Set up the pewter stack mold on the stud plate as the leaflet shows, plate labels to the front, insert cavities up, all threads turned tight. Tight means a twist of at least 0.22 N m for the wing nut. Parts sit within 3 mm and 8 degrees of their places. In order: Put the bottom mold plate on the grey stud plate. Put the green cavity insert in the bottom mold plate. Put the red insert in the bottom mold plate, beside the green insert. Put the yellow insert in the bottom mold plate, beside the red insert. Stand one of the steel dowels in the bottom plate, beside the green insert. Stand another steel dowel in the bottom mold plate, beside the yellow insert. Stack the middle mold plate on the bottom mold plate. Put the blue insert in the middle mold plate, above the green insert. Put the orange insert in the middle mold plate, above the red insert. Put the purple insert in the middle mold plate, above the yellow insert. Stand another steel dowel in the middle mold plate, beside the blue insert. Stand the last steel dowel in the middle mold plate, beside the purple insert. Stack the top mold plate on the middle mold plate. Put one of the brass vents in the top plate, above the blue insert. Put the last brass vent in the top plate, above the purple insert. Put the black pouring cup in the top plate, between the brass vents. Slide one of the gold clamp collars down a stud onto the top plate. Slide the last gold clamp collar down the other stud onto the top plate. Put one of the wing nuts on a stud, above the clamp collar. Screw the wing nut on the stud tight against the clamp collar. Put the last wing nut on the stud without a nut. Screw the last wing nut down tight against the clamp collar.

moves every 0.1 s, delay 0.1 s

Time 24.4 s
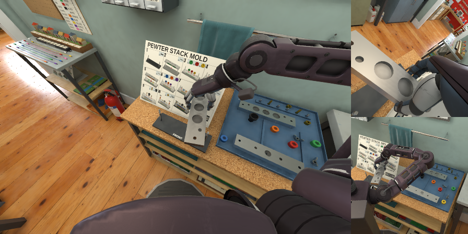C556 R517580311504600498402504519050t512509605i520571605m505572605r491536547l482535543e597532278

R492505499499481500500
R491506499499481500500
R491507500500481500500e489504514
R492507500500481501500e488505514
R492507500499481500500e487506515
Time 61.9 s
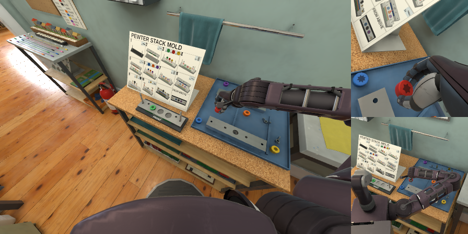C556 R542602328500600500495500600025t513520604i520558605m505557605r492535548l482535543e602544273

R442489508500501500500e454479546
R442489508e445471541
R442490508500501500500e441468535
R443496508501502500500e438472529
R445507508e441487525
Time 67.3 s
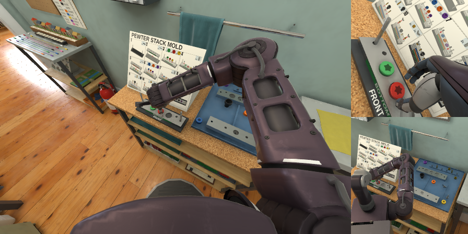C556 R481614339500600500501500600037t513515605i520564605m506565605r492534555l482532550e541541311

R544470504500501500500
R548471504
R548472503500501499500
R549473501500501499500e546484477
R549478498e545487474
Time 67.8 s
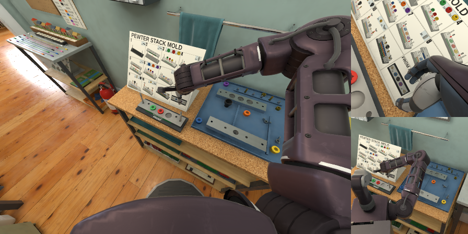C556 R504599341500600500502500600036t513515605i520564605m506564605r492534555l482532550e563531303

R552483496500502500500e547492470
R553492494e546501468
R554500492e545508466
R553506489500501499500e544515464
R553509487e543525461
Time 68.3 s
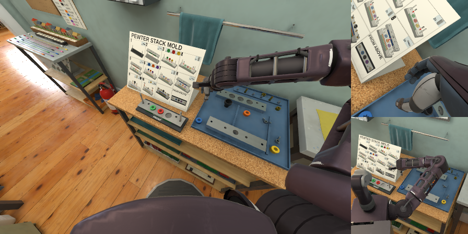C556 R532595338499600501504499600036t513515605i520564605m506564605r492534555l482532550e587529288

R552511484499502499500e542531457
R551511481e537532453
R550511478500502500500
R548512476
R547512473
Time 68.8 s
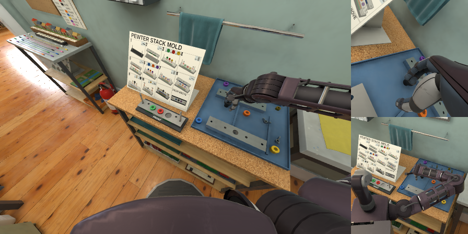C556 R559600329499600500507500600036t513515605i520564605m506564605r492534555l482532550e607543264

R545513471500501499500
R544513470
R542514468
R541514465499502500500
R539515464
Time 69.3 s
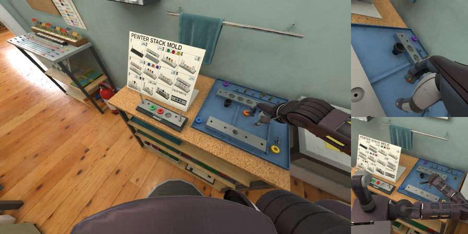C556 R582607313500600501508499600036t513515605i520564605m506564605r492534555l482532550e613558234

R538515462
R536515462500501499500
R531515465
R526515469
R518512478499501500500
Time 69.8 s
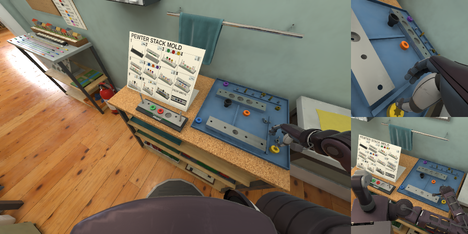C556 R600615295500600501510499600036t513515605i520564605m506564605r492534555l482532550e607566207

R511510486
R505506494
hold
hold
hold
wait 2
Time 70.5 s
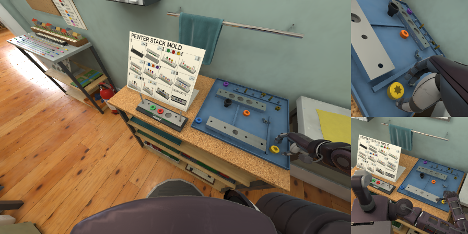C556 R605619289500600500511500599036t513515605i520564605m506564605r492534555l482532550e604566200

R498500502
hold
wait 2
R497504500
R495508499
R495507499
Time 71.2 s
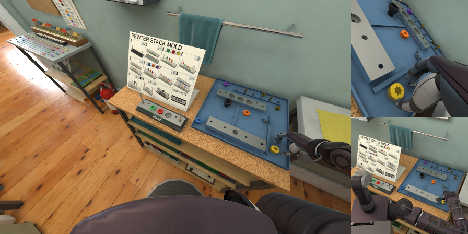C556 R604619289500600500511500599036t513515605i520564605m506564605r492534555l482532550e604566200

hold
hold
hold
R499501501
R499503501
R499505501
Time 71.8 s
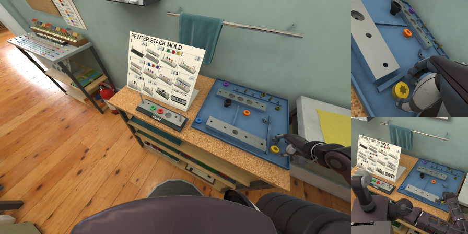C556 R603621289500600500511500599036t513515605i520564605m506564605r492534555l482532550e604567200

R499506500
R499506500
R499505501
R499504501
hold
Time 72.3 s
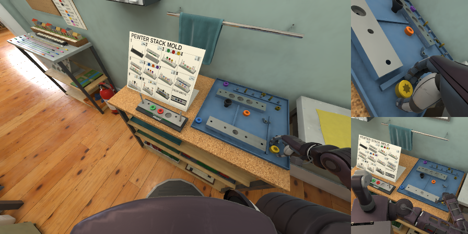C556 R603624289500600500511500599036t513515605i520564605m506564605r492534555l482532550e604567201

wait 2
Rt500505500i500495500m500495500
hold
Rt500505500i500495500m500495500
Rt500505500i500495500m500495500
Rt500504499i500498499m500499499
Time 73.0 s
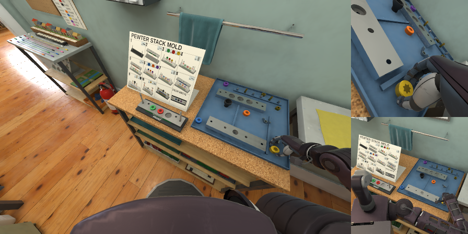C556 R603625289500600500511500599028t513519605i520559606m506559605r492534555l482532550e604567201

Rt501511497i499496498m499496498r500500498l500501499
Rt501518495i499493498m499493497l500500498
Rt501518495i499492498r500500497
Ri499491498m500492497l501500498
Rr500500498l501501498
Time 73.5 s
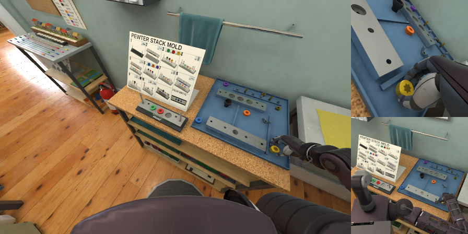C556 R603625289500600500511500599026t513521604i520559605m505559605r492534553l482533548e604567201

Rr500500498
Ri499491498r500500498l500500498
hold
R499498501m500492498r500500498l500500498
R498489502e499502499
R495479505
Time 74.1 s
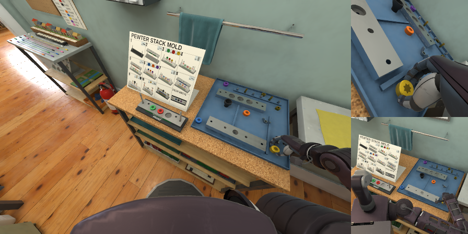C556 R603624289500600500511500599025t513521604i520559605m505559605r492533549l482533545e604567201

R487472516r500501499l500501499
R479472527
R471477537500499500500
R465483541
R460487542500498500500r499501499l500501499
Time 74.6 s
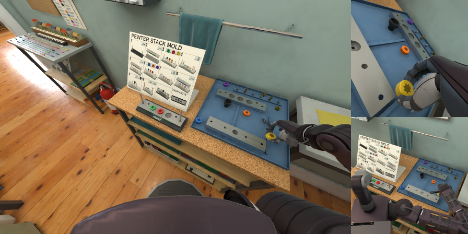C556 R594612301500600500510500600025t513521604i520559605m506559605r492534548l482534544e609565210

R458487540
R456488537501499500500
R453488535501499500500
R451489533501498500500
R450490530e486476562
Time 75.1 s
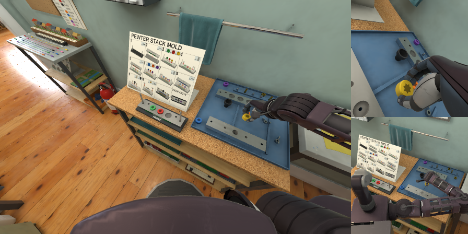C556 R572606321500600500508500600025t513521604i520559605m506559605r491535547l482535543e613555241

R449490526500499500500e481475560
R447490523500499500500e476476557
R445492519500498500500e471480554
R444492516e466484551
R443493512501498500500e464486546
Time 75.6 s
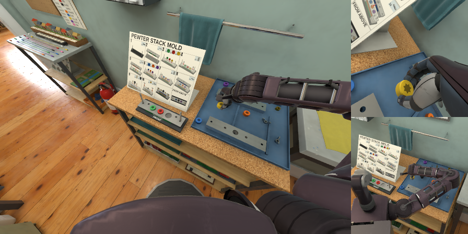C556 R545601333501600500505500600025t513521604i520559605m506559605r491535547l482535543e602542273

R442494508e462487542
R442495504500498501500e459489538
R441496501e452483535
R442498498500499500500e446477531
R443501496501499500500e445479526
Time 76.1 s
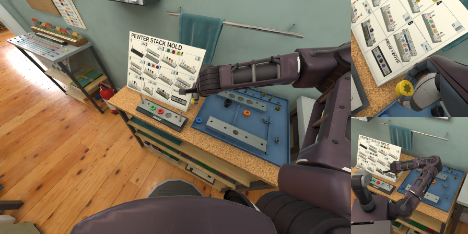C556 R516599336500600500503500600025t513521604i520559605m506559605r491535547l482535543e581535295

R447512494501499500500e448493523
R453524492500499500500e449503520
R463532492500499500500e456512517
R472533493e467518513
R482527495e478520509
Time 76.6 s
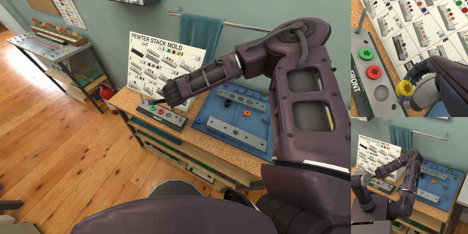C556 R492609334501600500501500600025t513521604i520559605m506559605r491535547l482535543e554532307

R489519497e487514505
R495510498
R498504498500499500500
hold
hold
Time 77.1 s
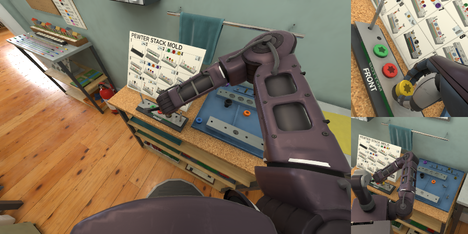C556 R488616333500600500500500600025t513521604i520559605m506559605r491535547l482535543e547538309

hold
R499499499
R499499498
hold
R499499498
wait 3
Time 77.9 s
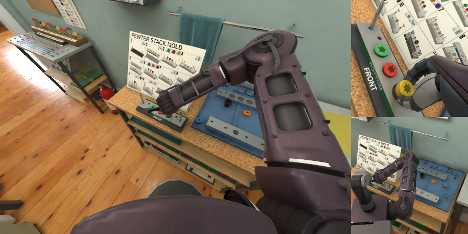C556 R488616332500600500500500600025t513521604i520559605m506559605r491535547l482535543e547538309

hold
R499500498
R499501498
R499503498
R499504499
R499504499
R499505499
